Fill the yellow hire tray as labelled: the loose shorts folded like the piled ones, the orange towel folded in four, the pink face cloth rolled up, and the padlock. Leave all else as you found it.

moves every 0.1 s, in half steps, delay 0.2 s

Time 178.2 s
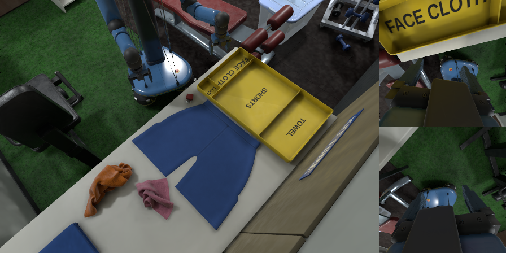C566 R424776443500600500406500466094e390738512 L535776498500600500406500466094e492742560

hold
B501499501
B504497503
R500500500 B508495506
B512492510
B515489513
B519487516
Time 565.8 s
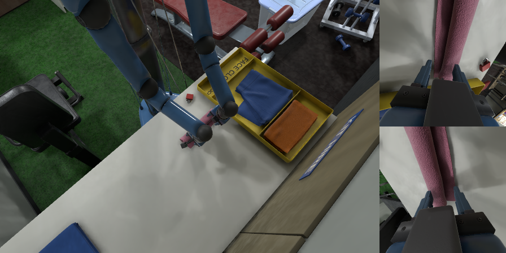C566 R495791362478595522567531432054e445714394 L524791391476595519433469567054e510709450

R508500492487500487500 L508500492487500487500
R508498492489500487500 L508498492487500487500
R508498494488500489500 L508498494488500489500
R506498493488500489500 L506498493488500489500
R505498495490500489503 L506496493490500489503
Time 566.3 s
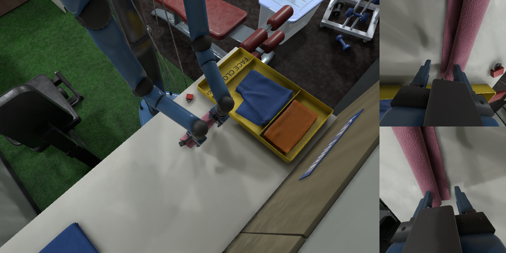C566 R497791360489599511570516430058e439716399 L526791389487599509430485570058e507713457

R503498497494500492500 L503498497493500494500
hold
hold
hold
hold
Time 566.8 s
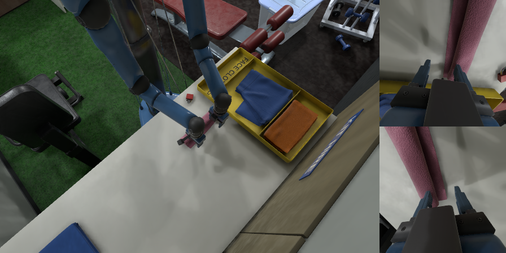C566 R498791359495600505570507429061e436717401 L527790388492600502430493571061e505714460

hold
R500498500503500497500 L498490501497500495497
R500498498508500492500 L494482501496500493495
R498498500511500488500 L489482502493500494500
R498500500511500488500 L485486503493500494500
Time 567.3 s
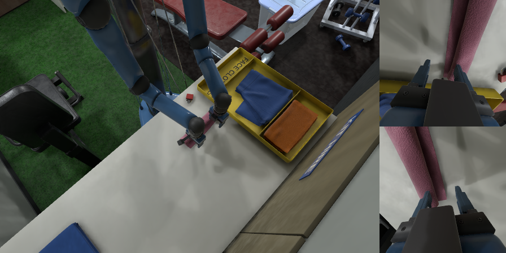C566 R498790359497600507570507429061e436717401 L527789388494600501429495571061e504715462

R498500500511500490500 L477492501494500492500
R500500500511500490500 L470494497494500490496
R500500500509500490500 L458496494492500490500
R500498502509500490500 L449496492492500490500
R500498502511500490500 L444496493492500490500
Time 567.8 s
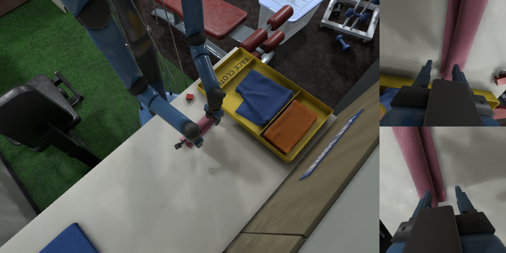C566 R498790359507598517571507430061e434718400 L521786387502600495429505571052e499717468

R500498502511500490500 L443496490492500490500
L450498492492500490500
L460498495492500490500
R502500500 L472506497494500492500
L480514499
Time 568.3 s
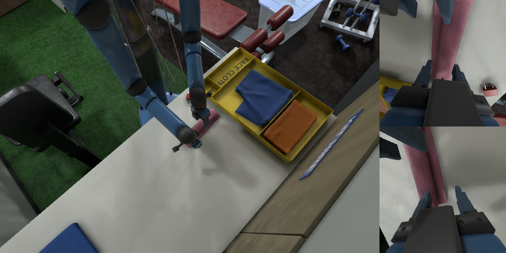C566 R498790359514596524572507430061e433718399 L506785385512598487431518570052e495718472

L490520500
L496522499
L500524500
L500526500501500502500
L500530500503500503500
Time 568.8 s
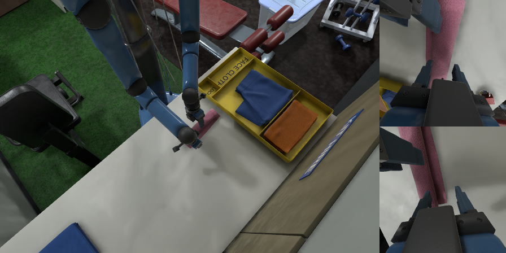C566 R498790359514596524572507430061e433718399 L502790385515598485431521569052e494718472

L502530500
L502518499
L500506500
hold
hold
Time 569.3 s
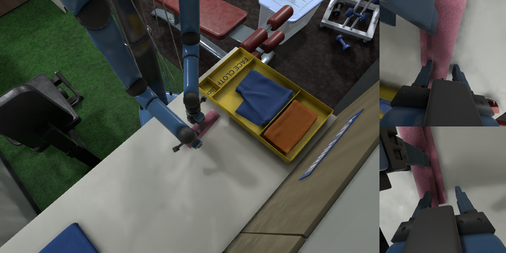C566 R498790359514596524572507430061e433718399 L503796384513598487431519570052e495718469

hold
R497488495500500500503 L500504500500500500494
R496478493500500500504 L500504498498500500489
R492474490 L502504499497500497500
R489472485500500500510 L502504499499500498491
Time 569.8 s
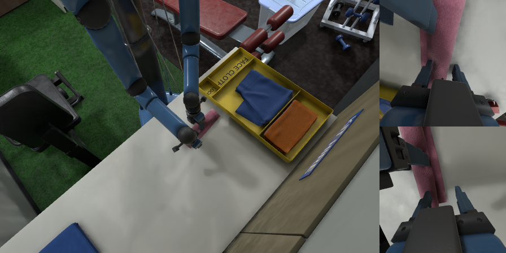C566 R498788358514596524572507431061e433718399 L503796384513598486431519570045e495718470

R482472481496502501500 L502504499497500497500
R475472477491506502505 L502504499495500495495
R468470472489506503500 L505504497495500495500
R461470466489506503505 L505504497495500495496
R456472463489506503500 L505504495494500492500
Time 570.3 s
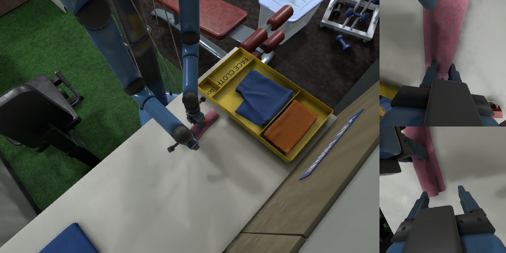C566 R491779352514598517569503428080e430718401 L504796383518597482432525569029e494718471

R454470462489506503505 L505504495494500492495
R453472464488506505500 L508504494493500494500
R453474466488506505500 L507504496493500494493
R450472467491504504500 L507504496494500492500
R445472470493504502505 L505502497494500492496
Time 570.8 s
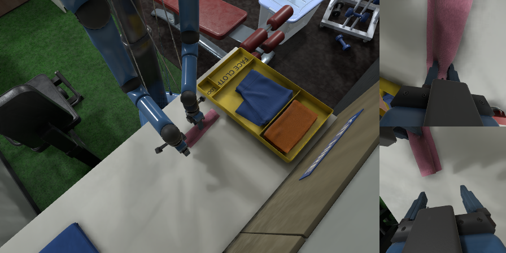C566 R478771342511599505565497424085e425719404 L505796382523594476433533567020e494718473

R439472473491506502500 L505502495495500495500
R434472474491506504500 L505500495497500497495
R436474476491504504500 L505498497503500503500
R443478480491504504504 L502496499510500511494
R456484485493504504500 L502496499513500513500
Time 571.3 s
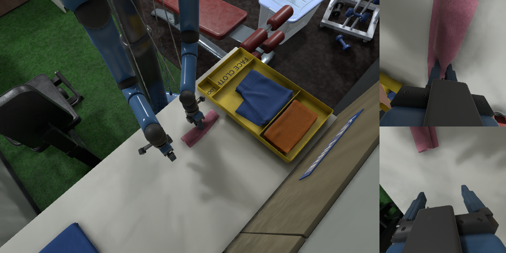C566 R460763335509600497561492421094e421720407 L505796381524594476434534567015e494719473

R471490491493504502500 L502496500515500514500
R486494497496504501500 L500494500517500516500
R496498499498502501500 L500492500517500516495
L500492500515500514500
L500490500515500516500
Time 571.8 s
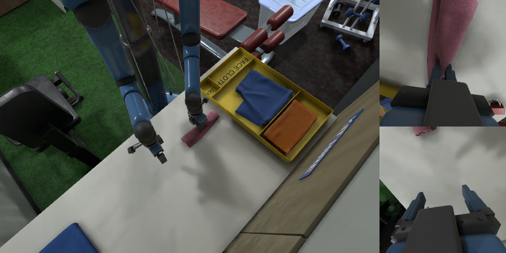C566 R455761333507599493559490420094e420720410 L506794381512599488430517570014e496717466

L500488500517500516500
L500488502517500516500
L500488500517500516500
L498488500515500516500
L500492500510500509500
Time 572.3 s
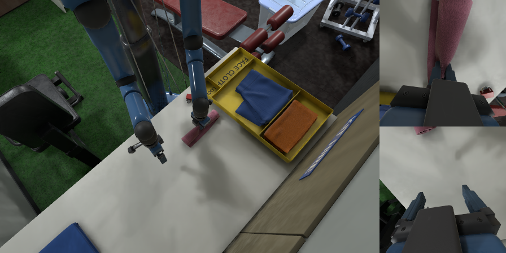C566 R455761333507599492559490420094e420720410 L506791381495600504430494571014e498714457

hold
L500498502
hold
hold
hold
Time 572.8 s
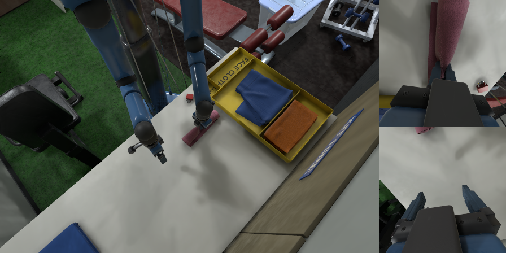C566 R455761333507599492559490420094e420720410 L506790382493599507430490571014e499713454

L498484501501500502500
L497470503
L497464505
L496464507
L494466507501500502500
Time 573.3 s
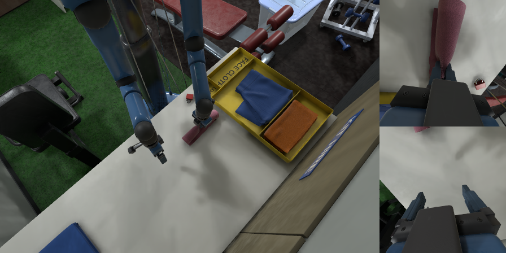C566 R455761333507599492559490420094e420720410 L505784382492599508430489571014e499713456

L494466507
L498466510502500500500
L497468512
L499468514
L500468516
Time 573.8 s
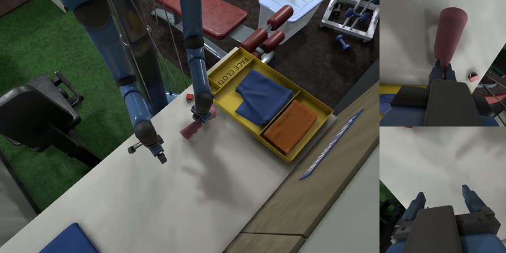C566 R455761333507599492559490420094e420720410 L504776384492599508430488571014e499715459

L502468517
L502470519
L503470523
L503472521
L501484513
